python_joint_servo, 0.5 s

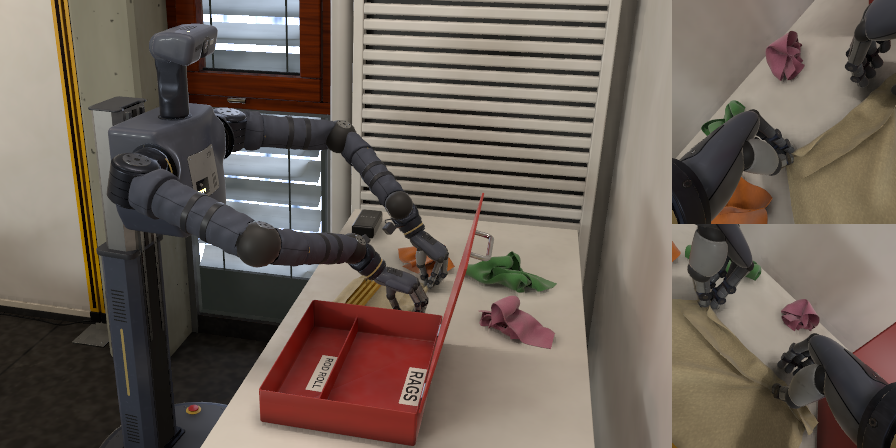R joints 75 11 -104 78 -153 53 -96, 635 50 820, 20 5 -98, 95 22 21, 24, tips 15 27 125, 21 67 125, 4 66 126, -12 67 122, -28 69 109. L joints 80 42 -104 82 55 -41 52, 649 220 822, 0 0 -100, -99 15 0, 0, tips 14 -38 125, 21 -50 125, 4 -51 125, -13 -47 122, -27 -48 109. Torso joints 680. Base. Camera 1031 -1624 1747, -31 87 -38, 94 33 0
right.servo_j([1.313, 0.185, -1.812, 1.353, -2.677, 0.927, -1.681])
right.gripper.move(0.024)
right.move_thumb(0.015, 0.027, 0.125)
right.move_index(0.021, 0.067, 0.125)
right.move_middle(0.004, 0.066, 0.126)
right.move_ring(-0.012, 0.067, 0.122)
right.move_little(-0.028, 0.069, 0.109)
left.servo_j([1.401, 0.729, -1.822, 1.439, 0.955, -0.710, 0.913])
left.gripper.move(0.000)
left.move_thumb(0.014, -0.038, 0.125)
left.move_index(0.021, -0.050, 0.125)
left.move_middle(0.004, -0.051, 0.125)
left.move_ring(-0.013, -0.047, 0.122)
left.move_little(-0.027, -0.048, 0.109)
torso.move(0.680)
base.move(0.000, 0.000, 0.000)

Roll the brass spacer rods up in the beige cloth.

right.servo_j([1.328, 0.193, -1.808, 1.373, -2.668, 0.941, -1.685])
right.gripper.move(0.023)
right.move_thumb(0.014, 0.028, 0.124)
right.move_index(0.021, 0.067, 0.126)
right.move_little(-0.028, 0.068, 0.109)
left.servo_j([1.402, 0.730, -1.821, 1.441, 0.957, -0.712, 0.912])
left.gripper.move(0.023)
left.move_thumb(0.015, -0.028, 0.125)
left.move_index(0.021, -0.067, 0.126)
left.move_middle(0.004, -0.066, 0.125)
left.move_ring(-0.013, -0.066, 0.122)
left.move_little(-0.028, -0.066, 0.109)
